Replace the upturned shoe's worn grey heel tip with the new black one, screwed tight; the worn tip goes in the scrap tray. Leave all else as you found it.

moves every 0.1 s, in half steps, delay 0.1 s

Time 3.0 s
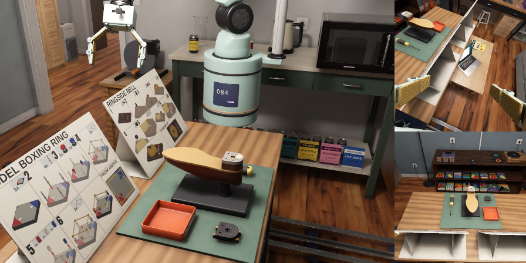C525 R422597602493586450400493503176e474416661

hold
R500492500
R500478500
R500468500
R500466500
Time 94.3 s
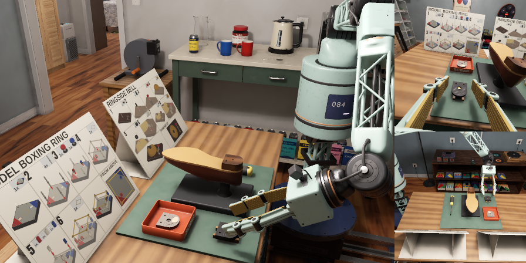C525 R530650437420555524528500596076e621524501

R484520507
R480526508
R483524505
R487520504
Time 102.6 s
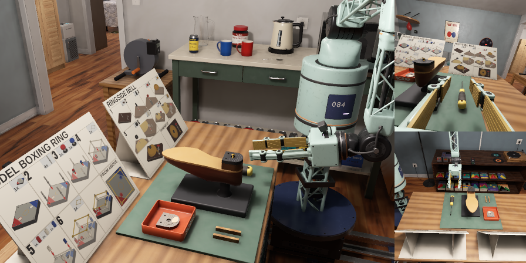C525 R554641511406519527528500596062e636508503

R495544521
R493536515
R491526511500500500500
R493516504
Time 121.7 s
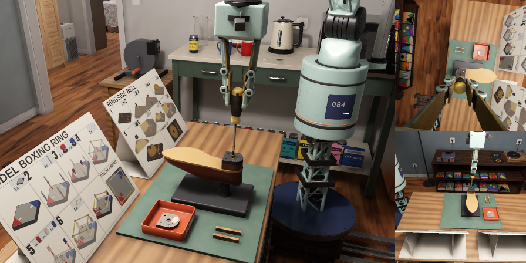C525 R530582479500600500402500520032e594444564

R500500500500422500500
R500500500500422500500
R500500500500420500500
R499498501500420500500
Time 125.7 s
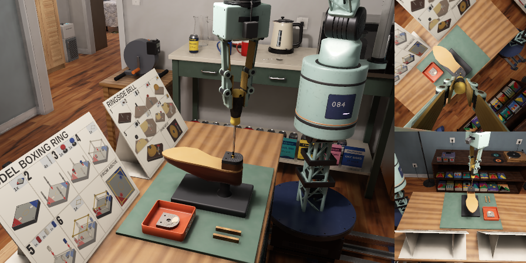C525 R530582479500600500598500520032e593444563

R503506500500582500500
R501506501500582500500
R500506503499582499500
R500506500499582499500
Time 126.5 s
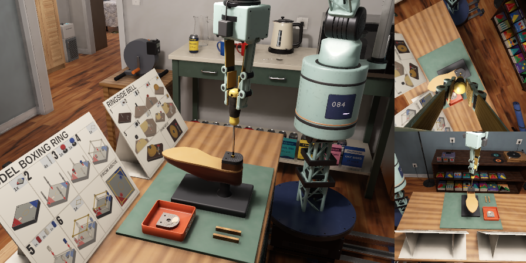C525 R530582480500600500551500414032e594444563

R500506500499582499500
R501506499500582500500
R501506499500582500500
R501506499500582500500
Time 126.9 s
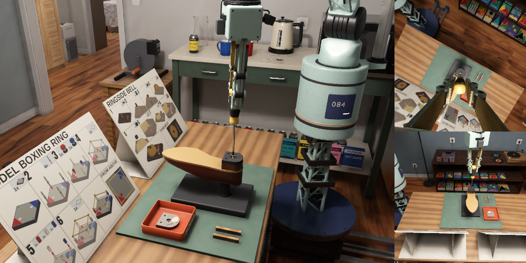C525 R530582480500600500492500400032e594444563

R500506500499582499500
R500506500499582499500
R499506499499582499500
R501506499500582500500
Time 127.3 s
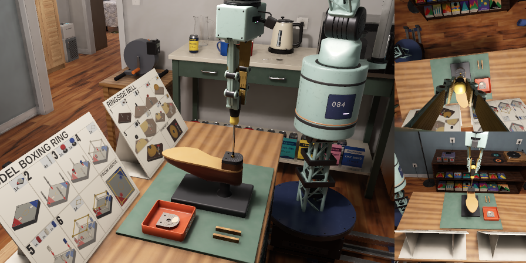C525 R530583480500600500436500423032e593444563

R501506499500582500500
R501506499500582500500
R499506499499582499500
R499506499499582499500
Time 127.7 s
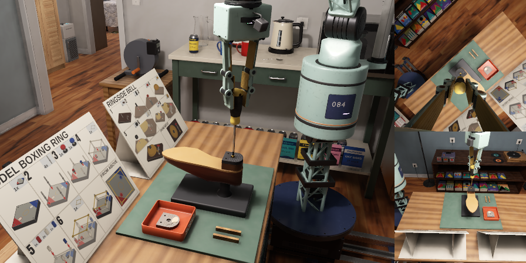C525 R530583479500600500403500475032e593445563

R500506500499582501500
R500506500499578501500
R499506499500550500500
R499506499500520500500
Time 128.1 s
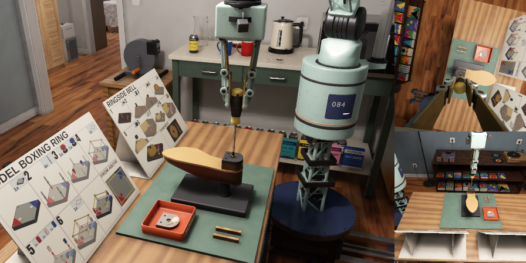C525 R530583479500600500405500531032e593445563

hold
hold
R500500500500496500500
R500496500500486500500
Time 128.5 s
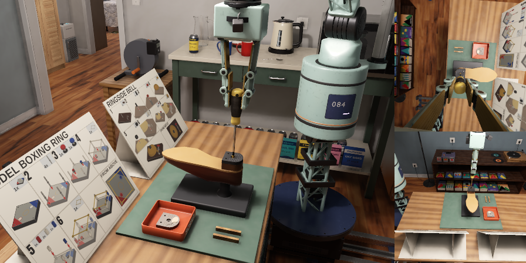C525 R530583479500600500406500534032e594444563

R500496503500460500500
R500496503500434500500
R500500500500422500500
R500500500500420500500
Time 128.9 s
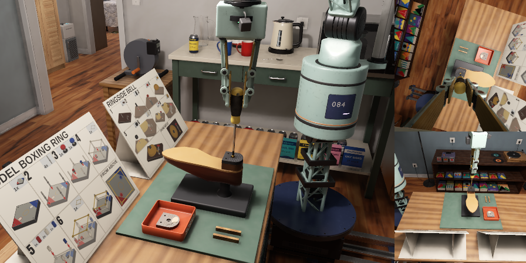C525 R530582480500600500400500498032e594444563

R500500500500420500500
R499500501500420500500
R499500501500422500500
R499498501500424500500
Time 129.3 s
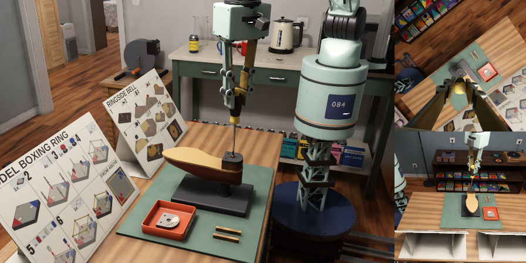C525 R530582480500600500420500440032e594444564

R500498500500422500500
R500500500500420500500
R499500499500420500500
R499500499500420500500
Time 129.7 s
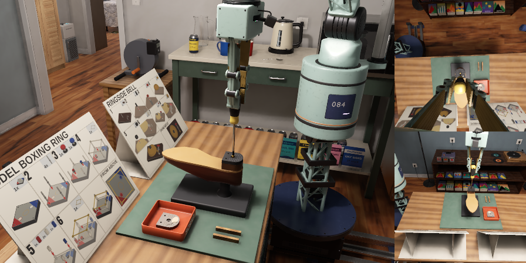C525 R530582480500600500469500405032e594444563

R500500500500420500500
R500500500500420500500
R500500500500420500500
R499500499500420500500
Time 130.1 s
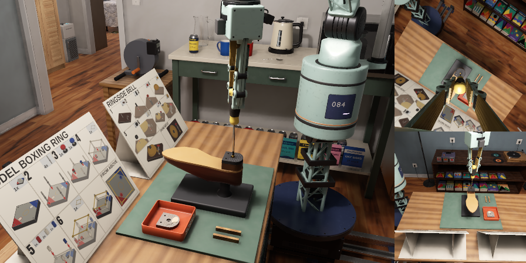C525 R530582480500600500531500405032e593444563

R499500499500420500500
R500498500499420501500
R500500500499420501500
R500500500500420500500
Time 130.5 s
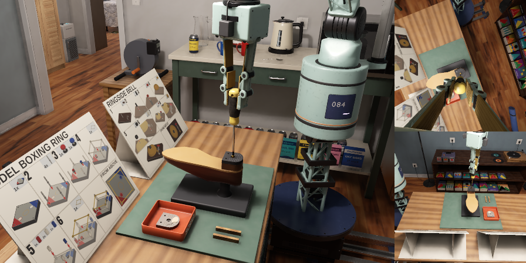C525 R530582480500600500581500441032e594444563

R500500500500420500500
R500500500500420500500
R500498500500420500500
R500500497500422500500
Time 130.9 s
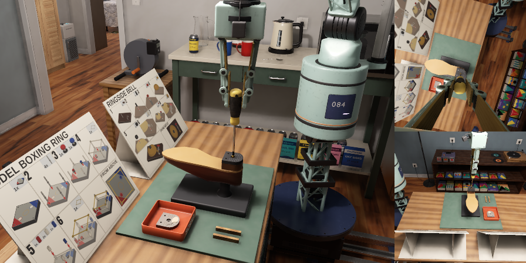C525 R530582480500600500600500499032e593444563

R501500499500420500500
R500500500500420500500
R500500500500420500500
R500500500500420500500
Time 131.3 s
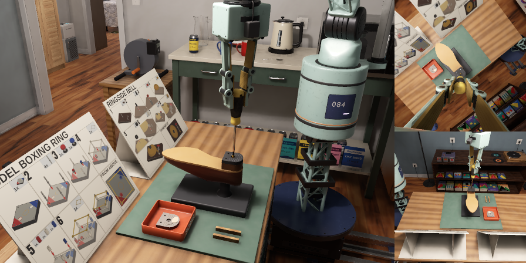C525 R530582479500600500582500557032e593444563

R503498500500420500500
R500498500500420500500
R500500500500426500500
R500506500500454500500
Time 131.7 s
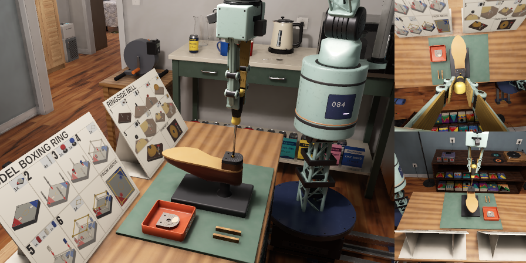C525 R530582479500600500534500594032e594444563

R500508500500488500500
R500506500500532500500
R500506500500566500500
R500506500500580500500
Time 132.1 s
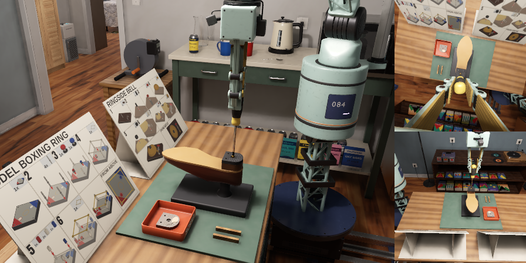C525 R530583479500600500537500593032e593445563

R500506500500582500500
R499506501500582500500
R499506501500582500500
R499506501500582500500
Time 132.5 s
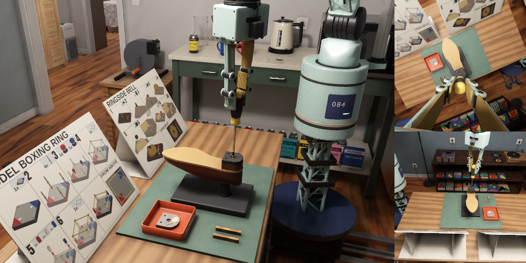C525 R530583479500600500584500554032e593445563

R500506500500582500500
R500506500500582500500
R501506501500580500500
R501506501500582500500
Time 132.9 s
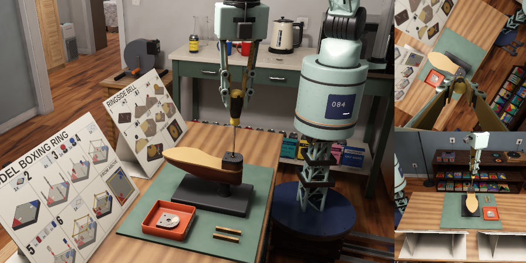C525 R530583479500600500600500495032e593444563

R501506501500582500500
R500506500500582500500
R500506500501582499500
R500506500499580499500
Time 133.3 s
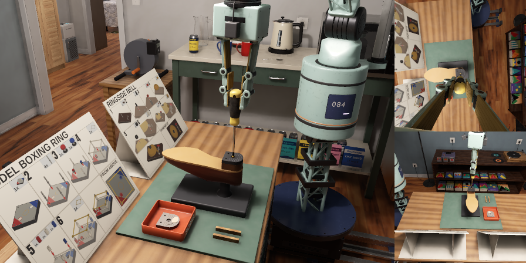C525 R530583480500600500579500438032e594444563

R500506500499580499500
R501506501500582500500
R501506499500582500500
R500506500500582500500
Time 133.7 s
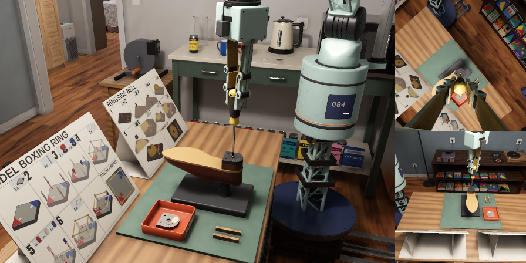C525 R530583480500600500529500404032e594444563

R500506500499582499500
R499506499499582499500
R501506499500582500500
R501506499500582500500
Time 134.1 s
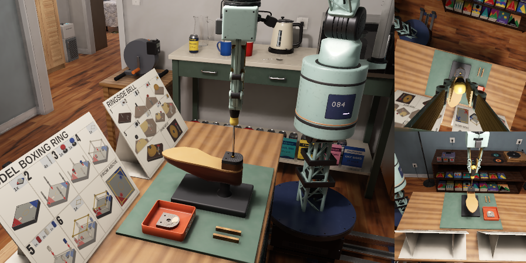C525 R530583480500600500468500405032e594444563

R501506499500582500500
R500506500499582499500
R499506499499582499500
R500506500499580499500
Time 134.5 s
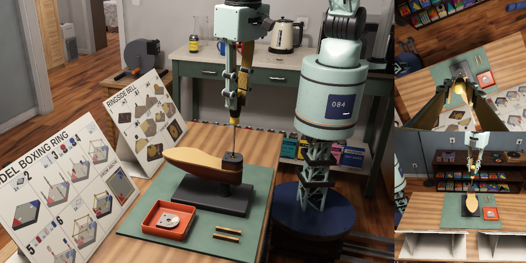C525 R530583480500600500419500442032e593445563

R501506499500580500500
R501506499500582500500
R499506499500582500500
R499506499500582500500
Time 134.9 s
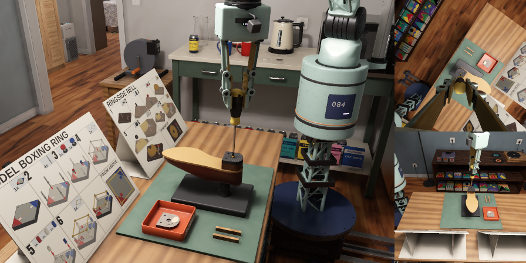C525 R530583479500600501400500499032e594445563

R500506500499564501500
R500506500499530501500
hold
R499506499500502500500
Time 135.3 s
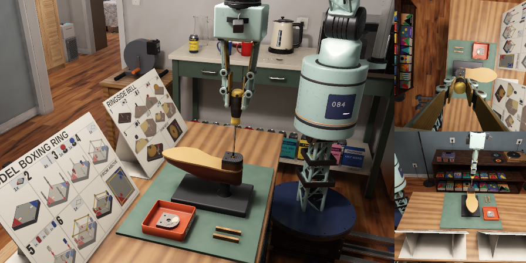C525 R530583479500600500406500535032e594444563

hold
R500502500500500500500
R501498501500494500500
R501496501500474500500
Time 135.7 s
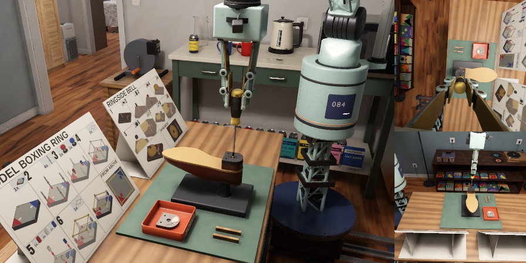C525 R530583479500600500406500534032e594444563

R500496503500444500500
R499498501500426500500
R499500499500420500500
R500500500500420500500
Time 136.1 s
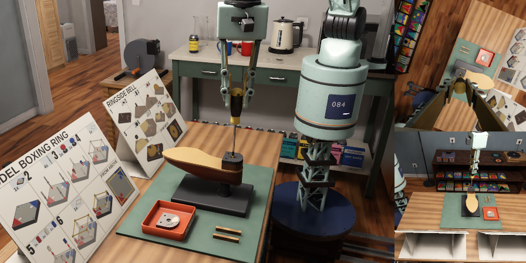C525 R530583480500600500401500490032e594444563

R500500500500420500500
R500500500500420500500
R500498500500420500500
R499500501500420500500
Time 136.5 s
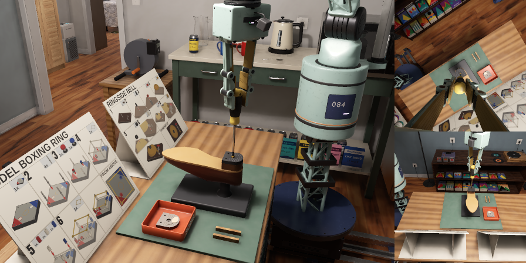C525 R530583480500600500425500433032e594444563

R499500501500422500500
R500500500500424500500
R500500500500422500500
R500500500500420500500
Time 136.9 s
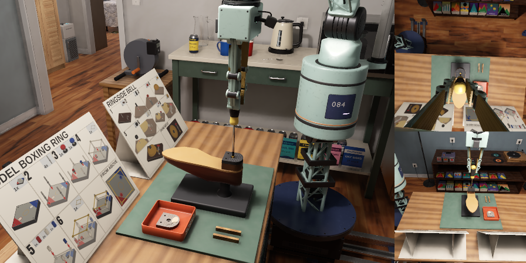C525 R530583480500600500477500403032e594444563

R500500500500422500500
R500498500500420500500
R500498500500420500500
R497500500500420500500
